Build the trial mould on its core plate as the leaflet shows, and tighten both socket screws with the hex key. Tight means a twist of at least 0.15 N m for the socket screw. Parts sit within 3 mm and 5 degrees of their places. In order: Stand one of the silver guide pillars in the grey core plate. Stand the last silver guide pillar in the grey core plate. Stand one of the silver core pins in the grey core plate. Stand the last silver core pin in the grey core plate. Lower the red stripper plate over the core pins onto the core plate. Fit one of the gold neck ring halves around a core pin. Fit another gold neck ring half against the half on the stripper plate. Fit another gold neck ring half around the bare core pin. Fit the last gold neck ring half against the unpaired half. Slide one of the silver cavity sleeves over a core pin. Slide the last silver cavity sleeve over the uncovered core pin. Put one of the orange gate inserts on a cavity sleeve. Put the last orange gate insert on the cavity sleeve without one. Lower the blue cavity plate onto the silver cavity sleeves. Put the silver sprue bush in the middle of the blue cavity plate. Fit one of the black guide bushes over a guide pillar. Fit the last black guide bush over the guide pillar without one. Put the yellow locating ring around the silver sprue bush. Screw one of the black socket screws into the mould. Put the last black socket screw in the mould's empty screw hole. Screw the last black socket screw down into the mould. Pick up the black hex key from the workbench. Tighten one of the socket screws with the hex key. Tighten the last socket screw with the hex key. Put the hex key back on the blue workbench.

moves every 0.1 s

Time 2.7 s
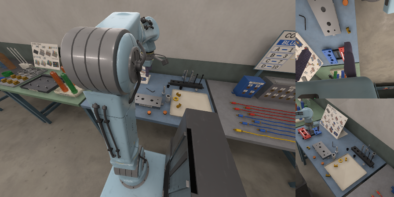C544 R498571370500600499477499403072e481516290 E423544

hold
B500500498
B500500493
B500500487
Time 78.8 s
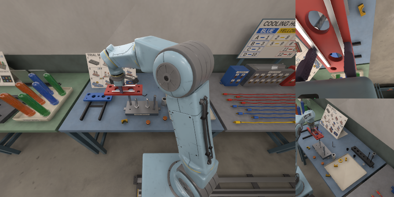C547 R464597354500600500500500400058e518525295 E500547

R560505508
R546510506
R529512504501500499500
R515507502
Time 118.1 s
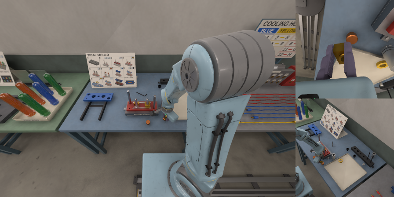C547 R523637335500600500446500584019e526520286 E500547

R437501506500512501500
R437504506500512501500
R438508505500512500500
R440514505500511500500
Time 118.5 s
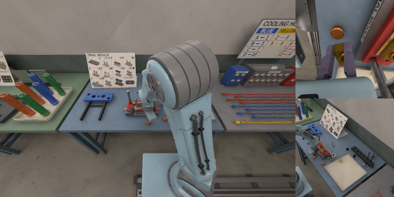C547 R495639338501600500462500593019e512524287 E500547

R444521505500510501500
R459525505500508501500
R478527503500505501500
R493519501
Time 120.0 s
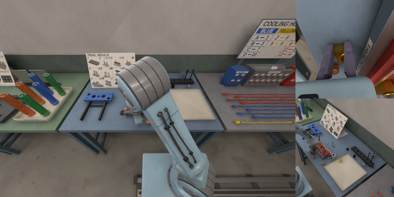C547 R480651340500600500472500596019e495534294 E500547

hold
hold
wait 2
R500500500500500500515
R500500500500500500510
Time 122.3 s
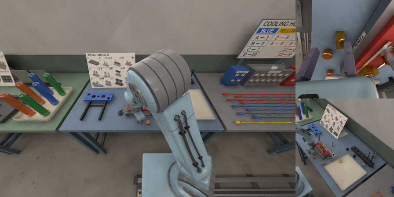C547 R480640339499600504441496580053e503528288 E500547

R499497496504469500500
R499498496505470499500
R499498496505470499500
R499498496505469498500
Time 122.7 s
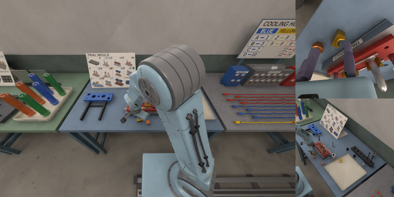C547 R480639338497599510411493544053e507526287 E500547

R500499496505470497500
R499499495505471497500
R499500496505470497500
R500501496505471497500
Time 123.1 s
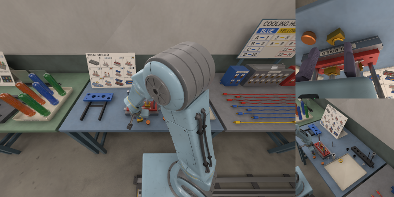C547 R479639336495599516400495499053e510524287 E500547

R499501496505473497500
R499501497504479497500
R500501498503485497500
R500501499
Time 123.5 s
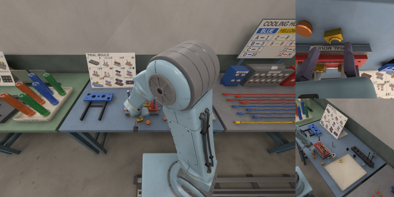C547 R479640335494598519405500470053e512524286 E500547

R500500500500498500500
R500500500
hold
R500502500
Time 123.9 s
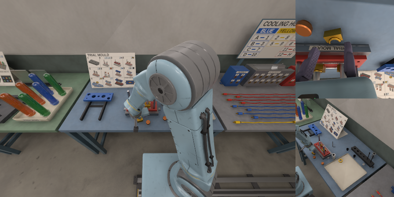C547 R479640335494598519405500469053e512524286 E500547

R501511502501501500500
R501520504
R500522504
R500518504500500500489
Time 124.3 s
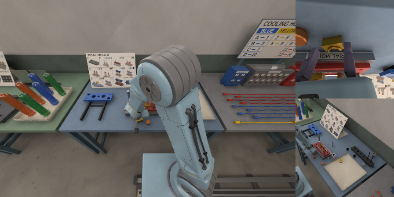C547 R479648336494598520405500470053e507527291 E500547

R502510503
R503503502
hold
hold
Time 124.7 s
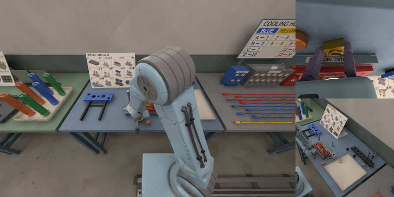C547 R480649337494598520405500470042e506528293 E500547

R500500500500500500460
hold
hold
hold
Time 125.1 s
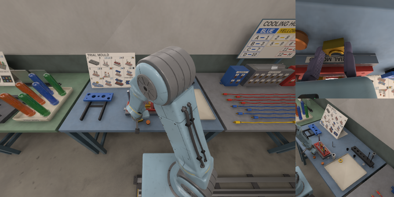C547 R480649337494598520405500470040e506528293 E500547

hold
hold
R500487500
R500473501
R500458503500501500500
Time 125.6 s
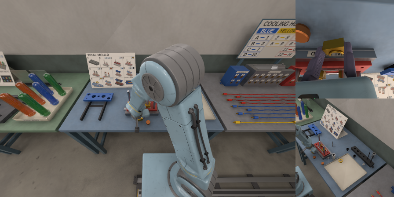C547 R480644337494598520405500470040e510525290 E500547

R498448507500503500500
R496443514500505500500
R493446521500508500500
R490453531500511500500
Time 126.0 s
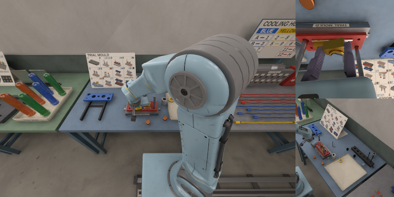C547 R478620343495598521402500478040e520520281 E500547

R487462538500514500500
R488481538500514500500
R489499533500512500500
R493520521500508500500
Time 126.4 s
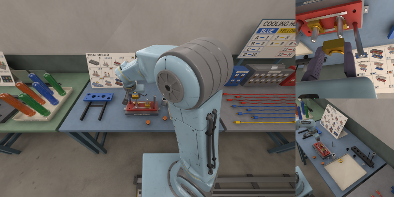C547 R473610358500598521400500498040e514523287 E500547

R498535507
R500538500
R500533500
R500520500
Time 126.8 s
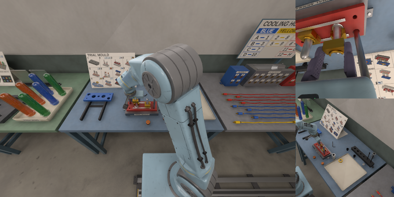C547 R473626360500598521400500500040e508527294 E500547

hold
R501500499
hold
R500501500
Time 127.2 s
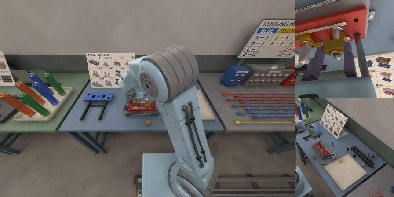C547 R473627360500598521400500500040e508528294 E500547

R500504501
R500509502
R500512501
R500513501
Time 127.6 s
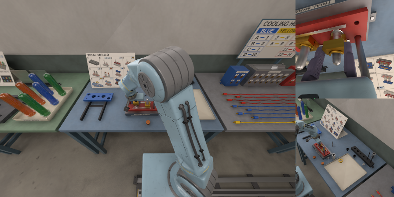C547 R473631361500598521400500501040e506529296 E500547

R500513501
R501513501
R500510500
R500509500
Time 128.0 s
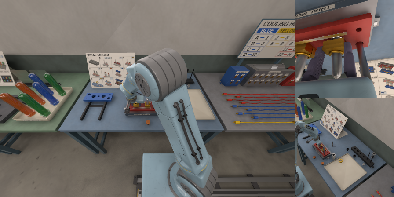C547 R473636361500598521400500500040e504531298 E500547

R500507500
R500505500
hold
hold
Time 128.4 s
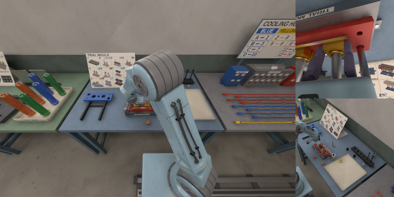C547 R473638361500598521400500500040e503532299 E500547

R500500500
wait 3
R500500500500500500514
R500500500500500500508
hold
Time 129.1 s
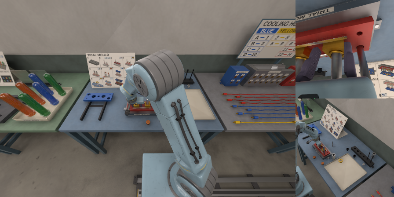C547 R473638361500598521400500500048e503532299 E500547

hold
hold
R498499500
R497493500
R498478500
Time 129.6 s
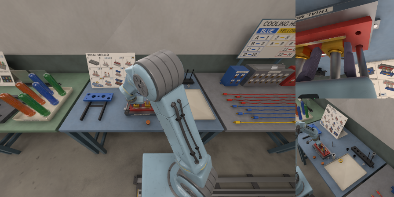C547 R472637361500598521400500500048e504532298 E500547

R500464500
R501455500
R506458504501497498500
R518469515503490494500
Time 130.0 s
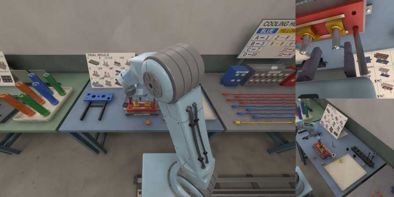C547 R473620362501598522400501499048e510526292 E500547

R530484527504484490506
R539492535504479487500
R543495536504477485500
R545497538504476484500
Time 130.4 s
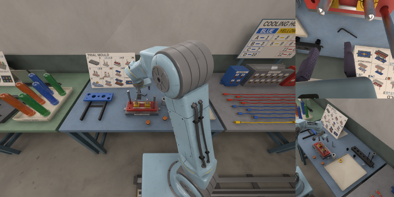C547 R489614375511595529407520470054e515526296 E500547

R543498537503477483500
R544499538503477482500
R544499539502478482500
R544500538501478482500
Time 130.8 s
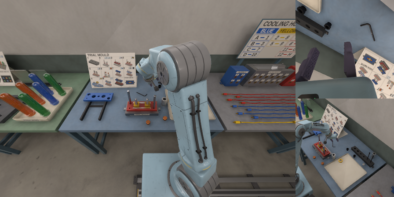C547 R508614392524590538431543442054e518529303 E500547

R544501538500478481500
R545501538500479480500
R544501538499479480500
R543502537498480480500
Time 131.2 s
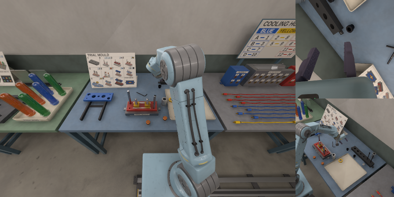C547 R528614408535582546468556424054e521533313 E500547

R543502538498481479500
R543503539497481478500
R543504538496482478500
R543505537496483478500
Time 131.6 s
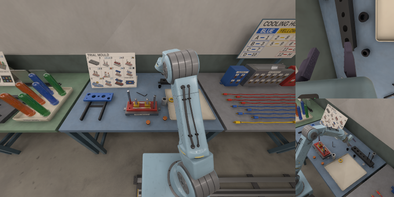C547 R547615424546572553510555417054e525541324 E500547

R543506538495483477500
R542507537494484477500
R542508537494485477500
R542510537494485477500
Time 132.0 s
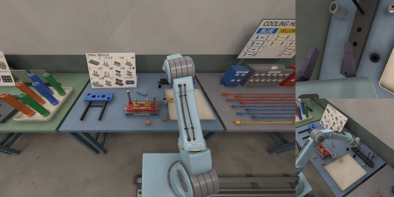C547 R567618440555560559546537419054e530553337 E500547

R542514537493486477500
R540518536493488477500
R535523533493489479500
R524526523495492485500
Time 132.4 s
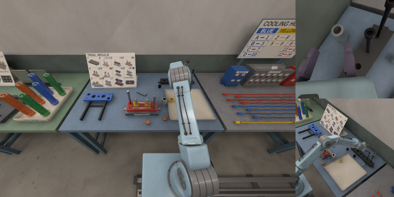C547 R584626455561547563568508428054e537570349 E500547

R515523514498496491500
R505514507500498496500
R500503502500499499500
hold
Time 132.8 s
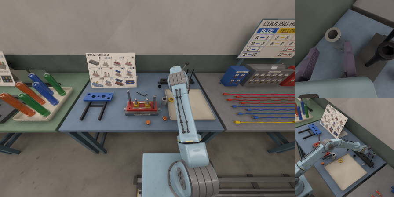C547 R588632459563543565572500430054e538578353 E500547

hold
R506505506
R511509513
R514512516
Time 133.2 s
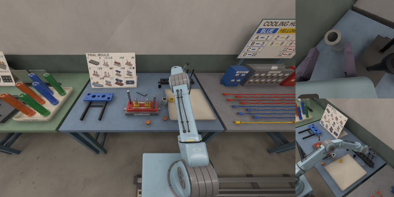C547 R591634462563544564572500430054e541582354 E500547

R513511516
R512509513
R509507510500500500488
R502503507
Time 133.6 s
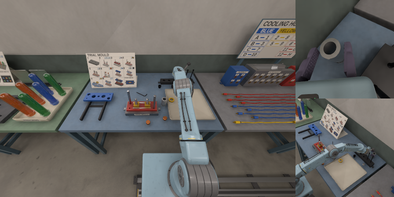C547 R596638468563544564571500430051e549592358 E500547

R498501505
hold
hold
R500500500500500500460
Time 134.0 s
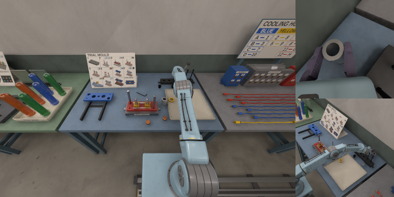C547 R595638469563544564572500430042e549594358 E500547

R499500500500500500460
R500500500500500500490
R500500500500500500490
R500500500501500500490
